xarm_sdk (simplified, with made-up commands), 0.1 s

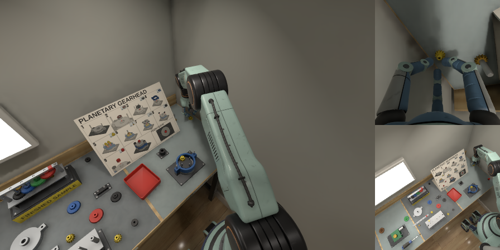R 557 -370 56, 0 -20 -98, 88 46 -9, 20, tips 0 -18 147, 16 9 146, -15 9 147. Base. Head -43 46. Camera 32 155 715, 50 -48 -72, -69 -73 0
arm.set_servo_cartesian([556.8, -369.8, 56.0, -174.8, 10.1, 118.6])
arm.set_gripper_position(120)
arm.move_thumb(0.0, -18.0, 146.8)
arm.move_index(15.8, 9.2, 146.3)
arm.move_middle(-15.4, 8.8, 146.8)
base.move(0.0, 0.0, 0.0)
head.move(-43.5, 46.0)

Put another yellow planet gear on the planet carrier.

arm.set_servo_cartesian([556.4, -370.2, 52.5, -174.8, 10.1, 118.6])
arm.set_gripper_position(122)
arm.move_index(15.6, 9.0, 146.5)
arm.move_middle(-15.7, 8.8, 146.8)
base.move(0.0, 0.1, 0.0)
head.move(-43.4, 46.0)
